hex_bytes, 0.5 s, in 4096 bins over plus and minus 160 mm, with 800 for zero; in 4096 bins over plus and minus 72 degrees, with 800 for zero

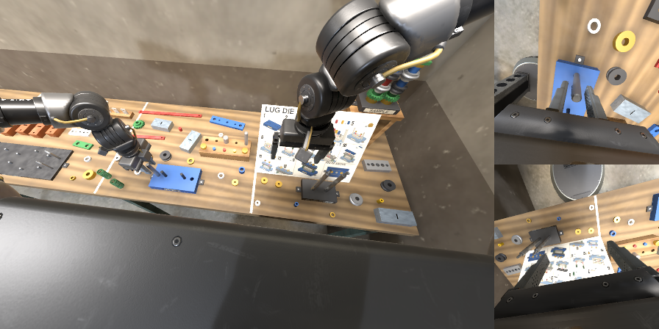R 134 403 246, 0 100 0, -99 0 12, 110. L -388 596 315, 0 100 0, 13 0 99, 32. Base. Camera 701, 0 88 48, 100 0 0

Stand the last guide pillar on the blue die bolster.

8008008008008008000005139A757D800800800B47800800800
